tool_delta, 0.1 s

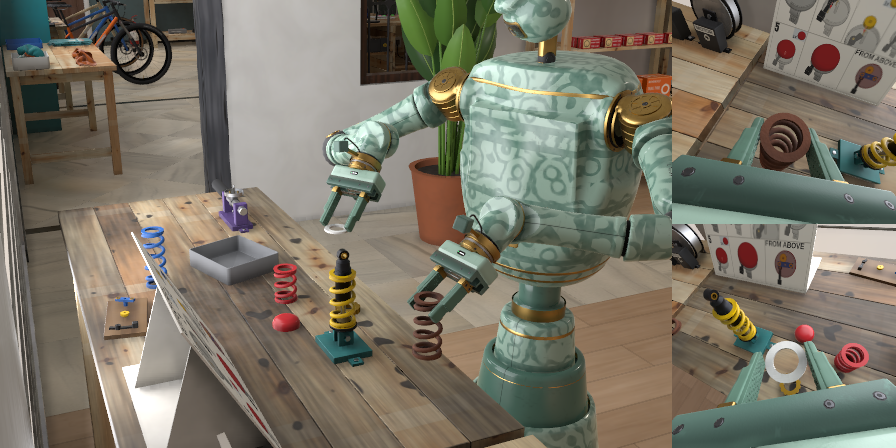R -1 543 1550, -42 69 -59, -82 -1 57, 51. L 147 578 1213, -69 60 -40, -50 1 87, 51. Base. Camera 745, 0 33 94, 100 1 0

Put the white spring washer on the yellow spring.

R547474503506501495496 L500500499500500500490
